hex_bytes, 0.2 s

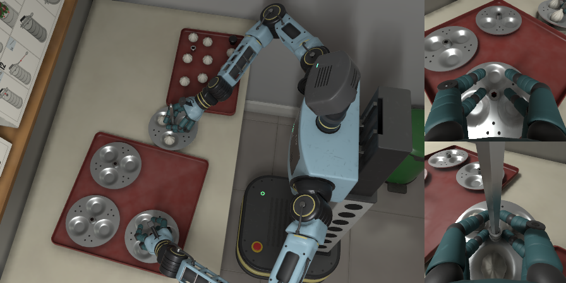R -102 1586 837, -75 58 -32, -39 1 92, 8, tips 19 -12 131, 19 12 130, -19 19 131, -19 -18 131. L -155 1573 459, -39 67 63, 85 0 53, 29, tips 19 22 131, 19 -23 131, -19 -23 131, -19 23 131. Base. Camera 2390, 2 90 44, 100 -3 0

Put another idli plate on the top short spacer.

8067FB800800800800BB88007D98038008217FF8008118008007E8800800800800800800800BE6800800800800800800800800800800800800800800800
